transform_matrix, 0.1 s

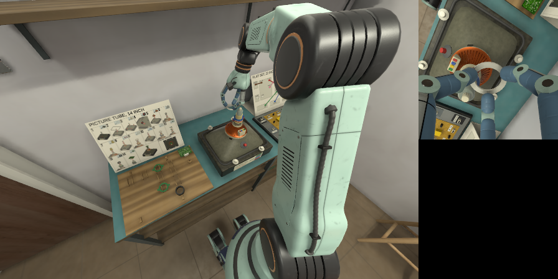R 465 -162 346, 0 17 -99, 100 1 0, 33, tips 0 -23 146, 23 12 147, -22 12 147. Base. Camera 42 175 739, 56 -29 -77, -46 -89 0
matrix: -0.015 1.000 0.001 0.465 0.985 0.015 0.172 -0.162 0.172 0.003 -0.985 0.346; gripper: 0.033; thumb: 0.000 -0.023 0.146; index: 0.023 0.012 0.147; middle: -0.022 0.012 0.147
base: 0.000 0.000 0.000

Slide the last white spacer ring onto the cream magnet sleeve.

matrix: -0.015 1.000 -0.003 0.460 0.983 0.015 0.184 -0.205 0.184 0.000 -0.983 0.352; gripper: 0.018; thumb: 0.000 -0.013 0.142; index: 0.007 0.004 0.141; middle: -0.007 0.004 0.141
